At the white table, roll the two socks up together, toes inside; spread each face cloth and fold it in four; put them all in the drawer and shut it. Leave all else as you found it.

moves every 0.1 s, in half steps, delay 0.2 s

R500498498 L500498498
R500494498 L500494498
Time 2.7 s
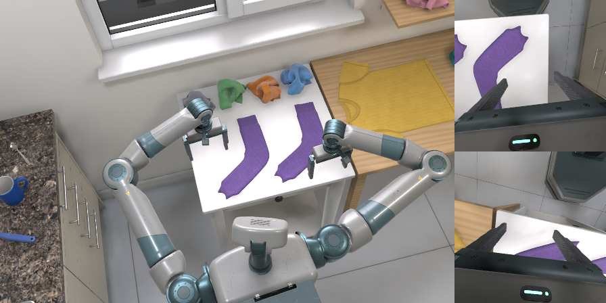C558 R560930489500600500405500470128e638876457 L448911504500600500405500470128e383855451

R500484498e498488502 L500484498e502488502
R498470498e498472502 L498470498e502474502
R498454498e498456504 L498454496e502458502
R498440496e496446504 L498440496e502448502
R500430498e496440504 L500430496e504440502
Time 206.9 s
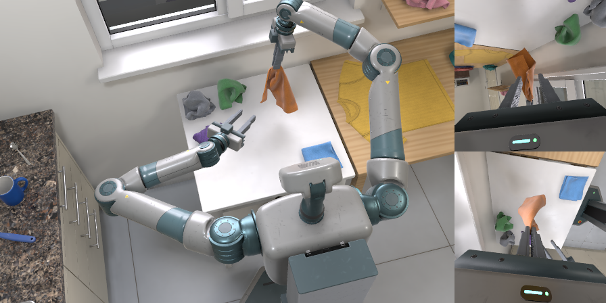C558 R515853557483598495520498402005e595809514 L487882526551531580416500554045e376863436

hold
hold
hold
hold
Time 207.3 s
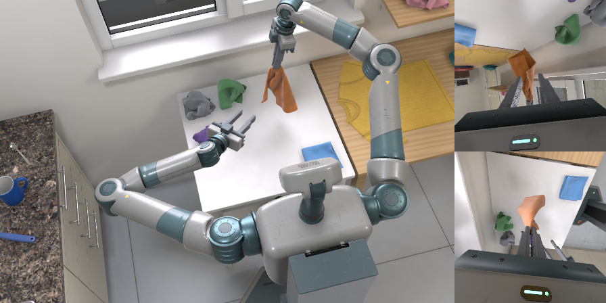C558 R515853557483598495520498402005e595809514 L487882526551531580416500554045e376863436

hold
hold
hold
hold
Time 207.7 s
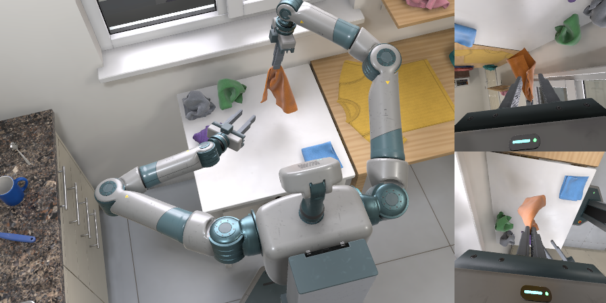C558 R515853557483598495520498402005e595809514 L487882526551531580416500554045e376863436

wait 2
L506498501
L509498506
L519498515
L527498525
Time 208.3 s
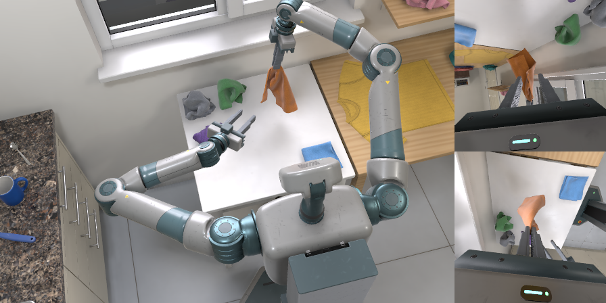C558 R515853557483598495520498402005e595809514 L487882526551531580416500554045e377863436

L537498535
L545500545
L550500550e539506564
L551502555e543506565
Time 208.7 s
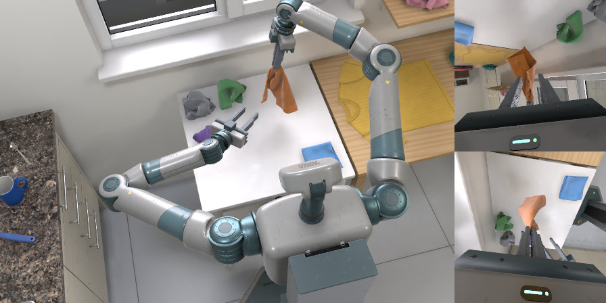C558 R515853557483598495520499402005e595809514 L491882529551531580416500554045e379864441

L547506556e544504561
L545510555
L538512550
L532512540
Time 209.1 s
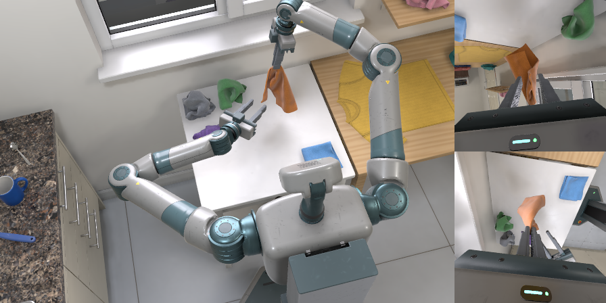C558 R515853557483598495520498402005e595808515 L499882538551531580416500554045e386865451

L522510528
L514506518
hold
hold
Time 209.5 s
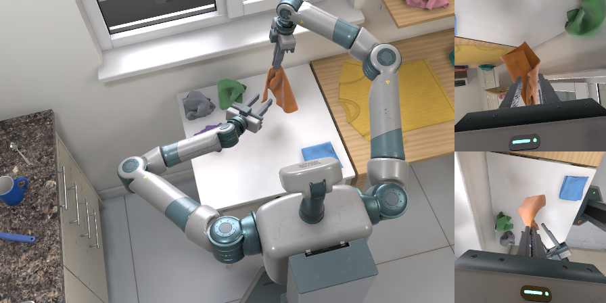C558 R515854557483598495520498402005e595808514 L504885546551532580416500554045e392866458

L502498500
hold
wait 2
L500498498500500500493
hold
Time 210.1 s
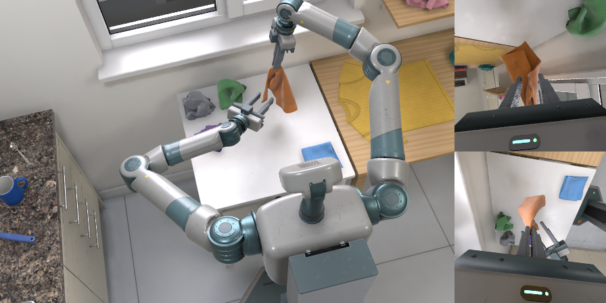C558 R515853557483598495520498402005e595808514 L505885547551531580416500554045e393867459

L500498498500500500493
hold
L500498498500500500493
hold
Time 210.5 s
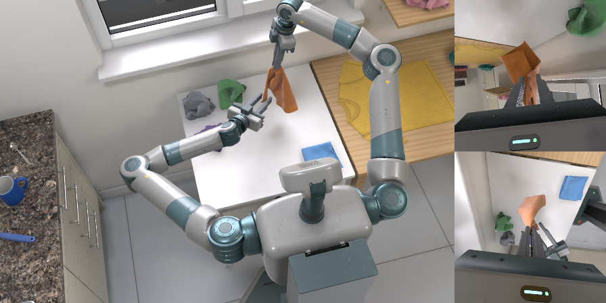C558 R515853557483598495520498402005e595808514 L505885547551531580416500554031e393867459

L501498496500500500493
hold
L503498497502500500493
L502498498
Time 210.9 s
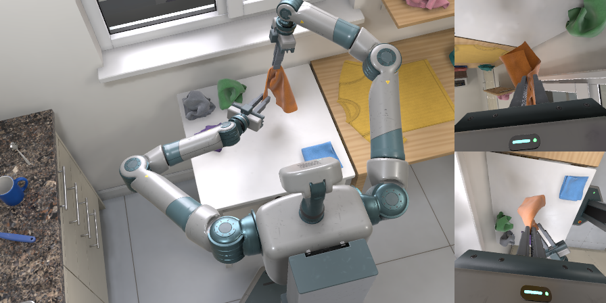C558 R515853557483598495520498402005e595808514 L505885547551532580416500554017e393867459

L502498498500500500497
hold
L500496498500500500497
hold
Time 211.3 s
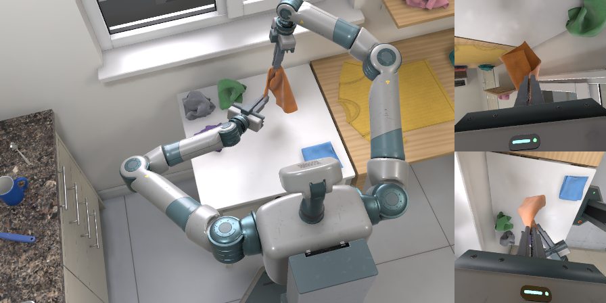C558 R515853557483598495520498402005e595808514 L505885547551531580416500554005e393867459

L500498498
hold
hold
L502498498500500500504
hold
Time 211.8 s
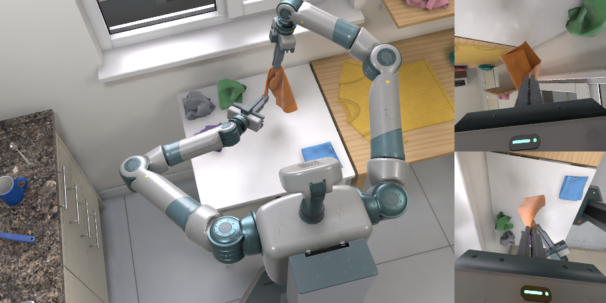C558 R515853557483598495520498402005e595808514 L505885547551531580416500554003e393867459

hold
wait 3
R505498497 L501496496500502502500
R507498495500502502500 L503494497497504503500
R514500493499500504500 L505492495494508509500
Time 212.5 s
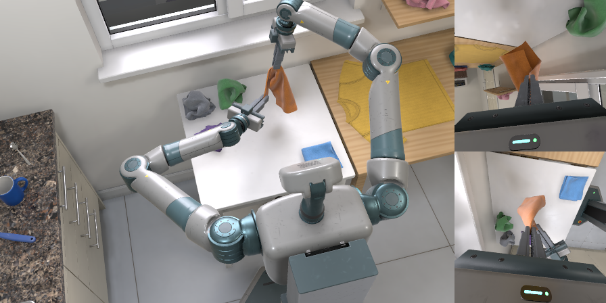C558 R515853557483598495520498402005e595808514 L505885547551531580416500554003e393867459

R519502490499500506500 L510488492491512514500
R527504488498500508500 L512484491485516521500
R534504485497500512500 L515480489482520525500
R539504482497500512500 L515476487479522528500
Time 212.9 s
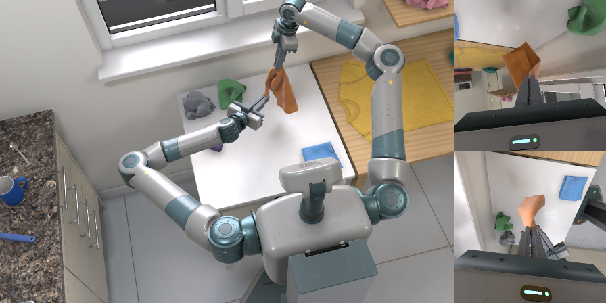C558 R517854556481598495520499402005e598809514 L506884547553536577418498557003e393862460

R541504483497500514500 L516476485479524530500e528346523
R541506483497500514500 L516474485479524530500
R541506483497500514500 L514474485479524530500
R539506482497500514500 L511474486479524530500
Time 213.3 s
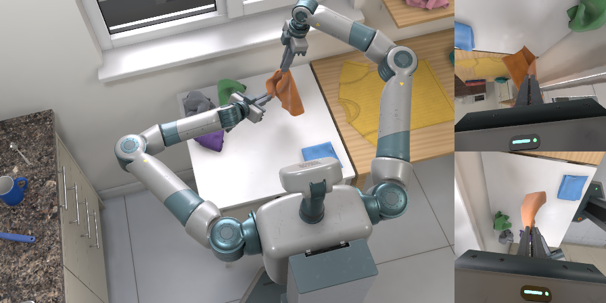C558 R523855554475597494520499402005e608812514 L508881545555552565427493568003e395842463

R539504482497500512500 L510474484479524530500
R539504482497500512500 L510474484479524530500
R539506482497500512500 L510472484479522530500
R539506482497500512500 L512474482479524530500
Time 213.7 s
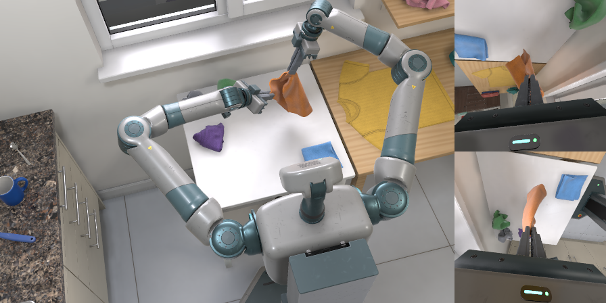C558 R529856551468594492520499402005e619815512 L510877543553568551438489578003e401820465

R539506482497500514500 L512472482479524530500
R537504482497500514500 L510474482479524530500e561466530
R537504482497498514500 L510472482479524530500e565468531
R537504482497498512500 L510472482479524530500e571470532
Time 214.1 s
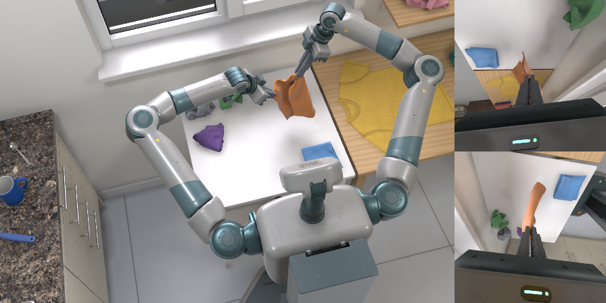C558 R535857549461592491521499402005e628819510 L512873541545581536450489586003e410810468

R539504482497500512500 L508470483479524530500e573474533
R538504484497500512500 L508470483479524528500e576476534
R537506484497500512500 L506470483479524528500
R532504485497500512500 L505474485482522525500
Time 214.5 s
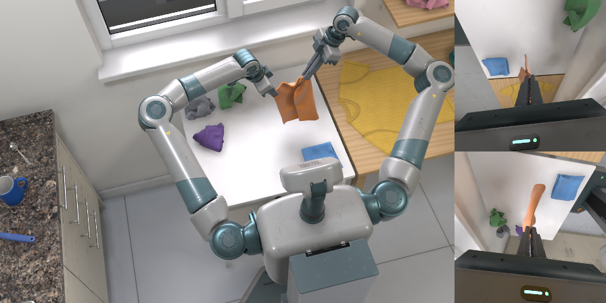C558 R542858546455589490521499402005e637823507 L513869539535592520464493593003e420804473

R526504485498500510500 L503478486485518521500
R519500488 L502484490488512516500
R510500492499500504500 L500488492493508511500
hold
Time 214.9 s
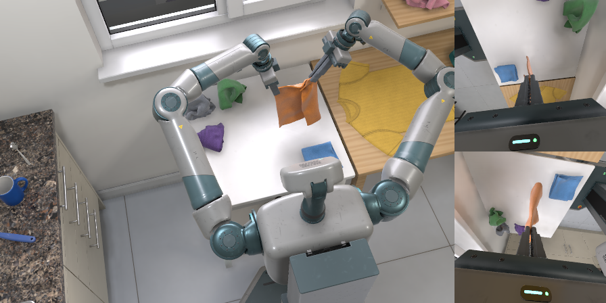C558 R547859544449585489521499402005e645827503 L514865537523597507476498597003e431801477

R501498496
hold
R499498496502500500500
hold
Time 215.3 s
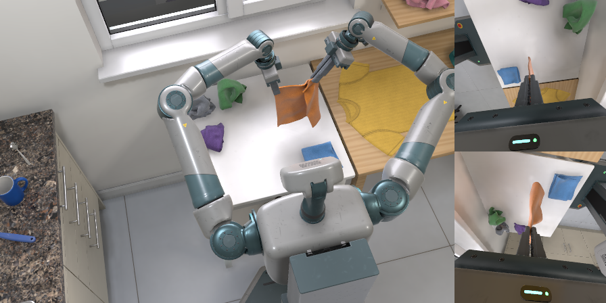C558 R548860544448585488521499402005e647828502 L514864536520598505478500598003e435800478

R498498498
hold
hold
L497498497
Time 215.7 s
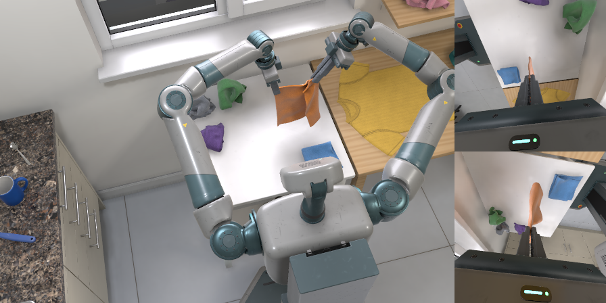C558 R548860544448585489521500402005e648828502 L515864536520598505478500598003e435800478

R495498497 L495498497
L493498496
R495498497
hold
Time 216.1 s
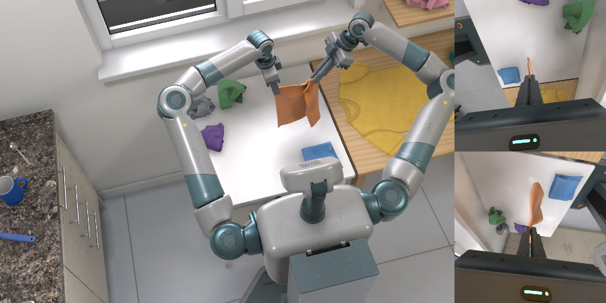C558 R548860544448585489521500402005e648828502 L514864536520598505478500598003e435800478

hold
hold
hold
hold
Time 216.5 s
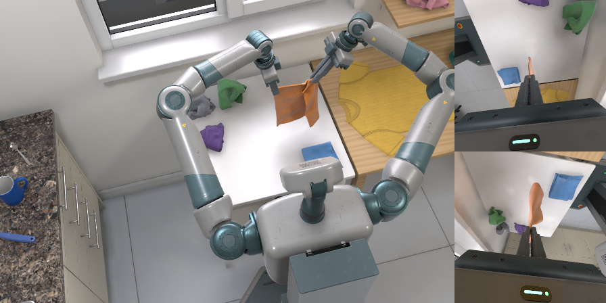C558 R548860544448585489521500402005e647828502 L514864536520598505478500598003e435800478

hold
hold
hold
hold
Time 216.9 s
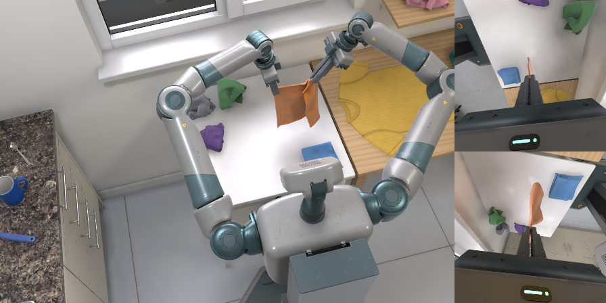C558 R548860544448585489521500402005e647828502 L514864536520598505478500598003e435800478

hold
hold
hold
R499496496 L499498494 B501500500
R500496490 L500498490 B503500500
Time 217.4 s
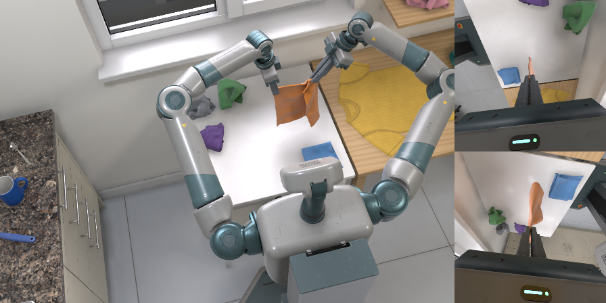C558 R548860544448585489521500402005e647828502 L514864536520598505478500598003e435800478

R502498484 L502498484 B506500500
R503498476 L503498478498500500500 B510500500
R505498470 L505498470 B513500500
R504498466 L506498466e495490493 B514500500
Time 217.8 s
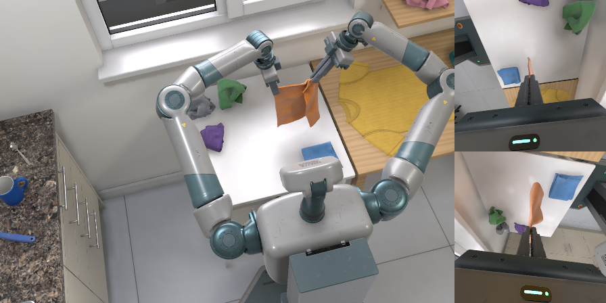C558 R548859544448585489521500402005e648828503 L514864536520598505478499598003e434799479

R506498464 L506498462 B514500500
R507496461 L507496461 B514500500
R506496464 L506498462 B513500500
R505498470 L505498470 B510500500
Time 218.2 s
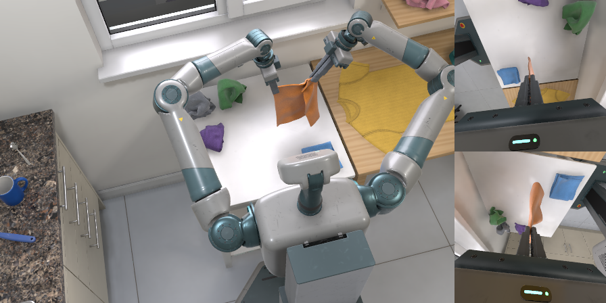C558 R547860545448585489521500402005e649828506 L514864537520598504478500598003e432798483

R503498478 L503498478 B507500500
hold
L500496490
hold
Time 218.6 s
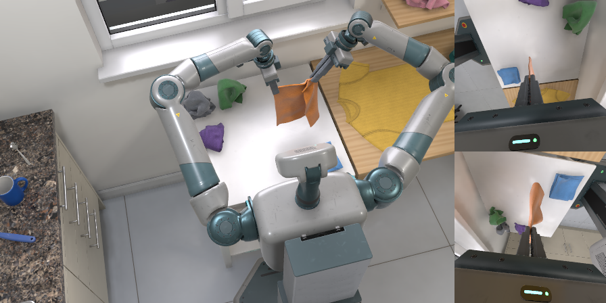C558 R547860545448585489521500402005e651829508 L514864537520598504478500598003e429796486

hold
hold
hold
R498498498
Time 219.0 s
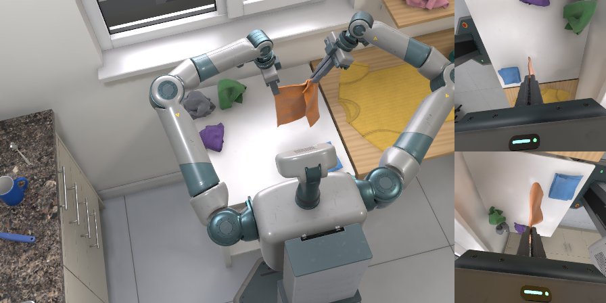C558 R548859544448585489521500402005e651829508 L514863536520598504478500598003e429796486

hold
hold
hold
R499500494 L500500492
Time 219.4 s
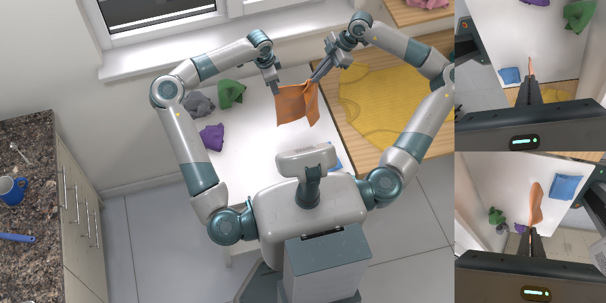C558 R548860544448585489521500402005e651829508 L514864536520598504478500598003e429796486

R501506488 L501504488
R503514476 L503514476
R506524466 L503522468
R508540457 L505538458
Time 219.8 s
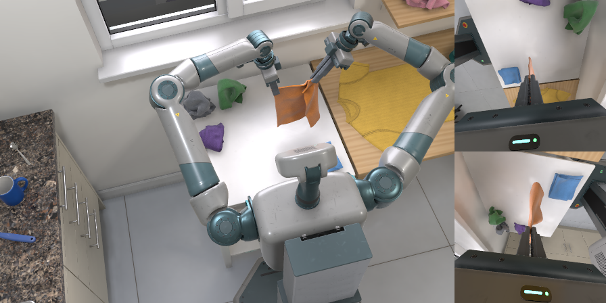C558 R548860543448585489521500402005e652829508 L514864536520598504478500598003e429796486

R511556453 L506550454
R507568459498500500500 L505564460e490522508
R506576473 L502572472498502500500e493530513
R499580496494500499500 L497576495494502499500e498540520
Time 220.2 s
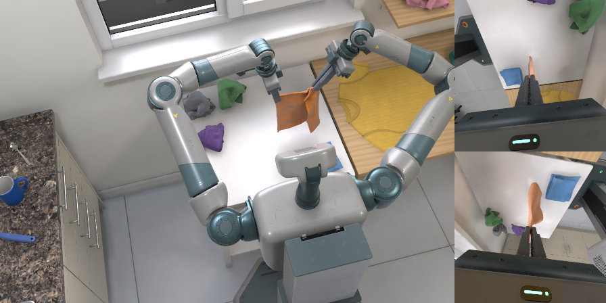C558 R549866538448585489521500402005e656832505 L515869530520598504478500598003e427798486

R494578517492500498500 L494574517492502498500
R491574533491500496500 L490570535490500498500
R488570542491500496500 L488568542490500498500
R487568546493500496500 L487566546493500496500
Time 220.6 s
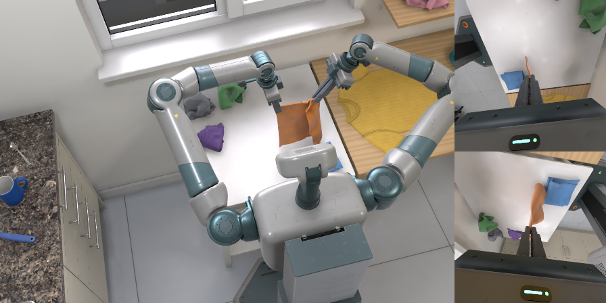C558 R550878536448584487521498402005e657837505 L515881528521598502479502598003e426803488

R487564550492500498500 L487564548493500496500
R486564552492502498500 L487562550492500498500
R486562554492502498500 L486560554492500498500e521558525
R488562555492502498500 L486560554492500498500e527558527
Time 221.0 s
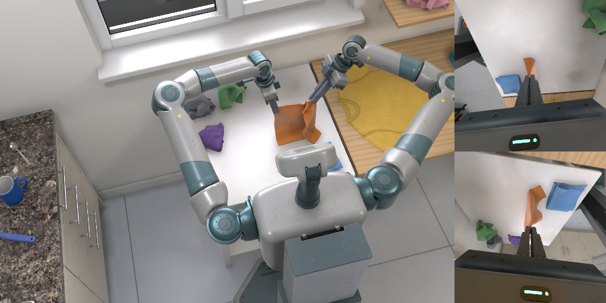C558 R548890543450585482522492403005e652842509 L514893536522597497479508597003e428813493

R488560555492500498500 L485558556492500498500e529558525
R486560554 L485558556e530556523
R485560556497500497500 L485558556496500499500
R485560558497502497500 L485560556
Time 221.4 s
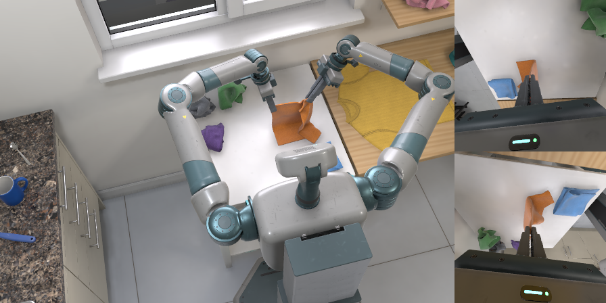C558 R546900553450584477522487403005e646847514 L512903545523597491479514597003e431822497

R485560558 L485558556498498500500
R485560558498502498500 L485560558498498500500
R487560557498500498500 L485560558498500500500
R485560556 L485560558
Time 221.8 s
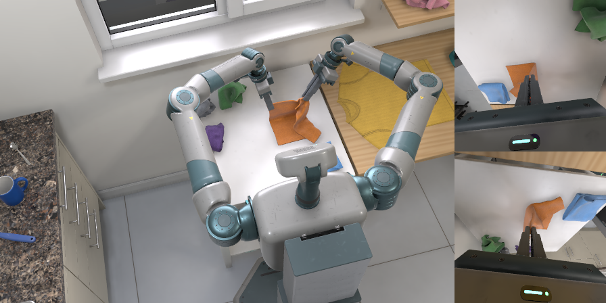C558 R544911562451583475521484404005e637852519 L510912555524597489479516597003e436831500

R485560556 L485560558
R485562556502500500500 L485560556
R485560556 L486560554
R489554551504502501500 L487554548504498501500
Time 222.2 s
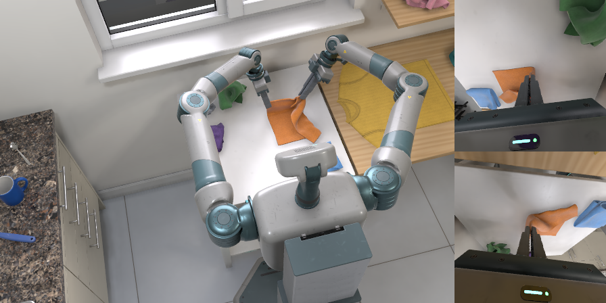C558 R542921572451583474522482404005e628857523 L507923565524596487480518596003e444841503

R489544541504502499500 L489544541
R491530529 L491532529
R494520517 L494520517
L496510507
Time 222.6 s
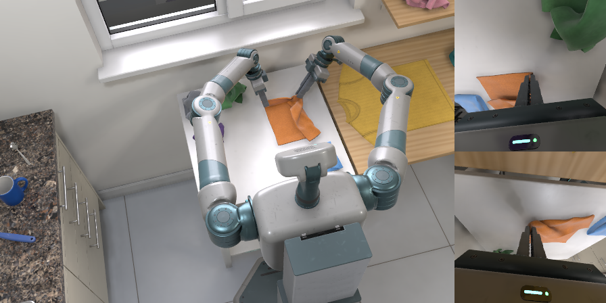C558 R540930581451583475522483404005e618862526 L506932573524596488479517596003e453850505

L498502502502500500500
R498500500 L498500498
hold
hold
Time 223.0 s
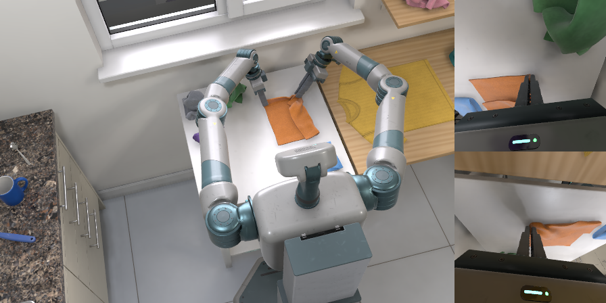C558 R539933583451584476521484404005e615863527 L505935576524596489479516596003e457853505

hold
R498498498500500500527
hold
hold
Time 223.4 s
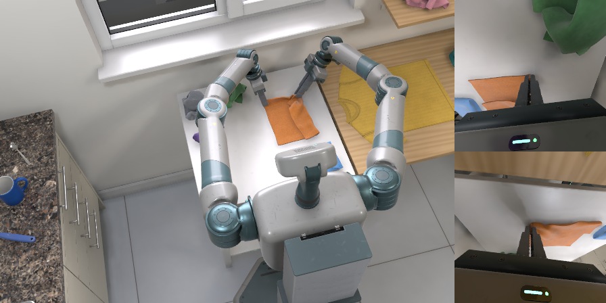C558 R539933584451584476521484404005e615864527 L505935576524597489479516596003e456853505

hold
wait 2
R502490498
R506482501
R512466503
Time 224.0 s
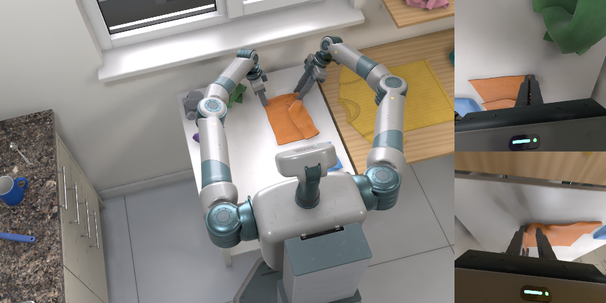C558 R539933584451584475521484404032e615864527 L505935576524597489479516596003e456853505

R515454505502498498500
R518446504507492497500
R514446501513486495500
R512450494518480492500
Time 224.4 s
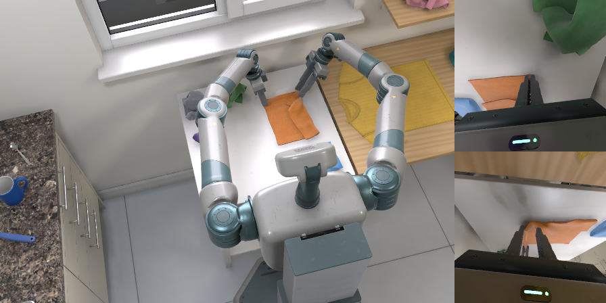C558 R541928585451584476521485404032e616861527 L505935576524597489479516596003e456853505

R509458490521476488500
R508462483523474487500
R507468477523474487500
R509470471523474489500
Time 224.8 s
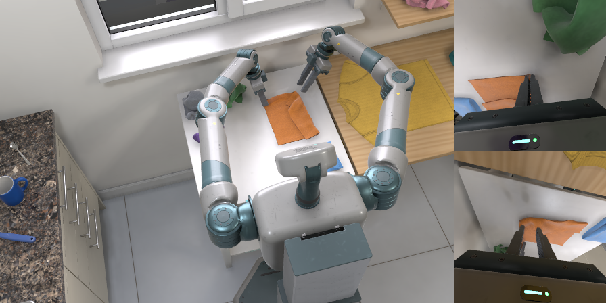C558 R543921584458588479531493405032e618856527 L505935576524597489479516596003e456853505

R510474465523472489500
R509478461523472489500
R508484457523474489500e529472490
R506488456521476490500 Le514498501
